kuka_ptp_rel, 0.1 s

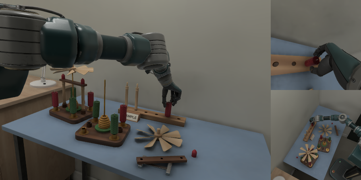R joints 87 16 -113 45 74 -45 56, 778 -122 899, -1 0 -100, 98 -19 -1, 42, tips 15 19 124, 23 75 126, 6 75 126, -10 40 66, -21 39 60. Torso joints 721. Base. Camera -104 -580 1248, 76 59 -28, 62 -78 6

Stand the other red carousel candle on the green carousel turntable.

GRIP(35.0)
SET_thumb({thumb_x 0.0, thumb_y 3.9, thumb_z 1.0})
SET_index({index_x 1.0, index_y -6.9, index_z 0.0})
SET_middle({middle_x 0.0, middle_y -4.9, middle_z 0.0})
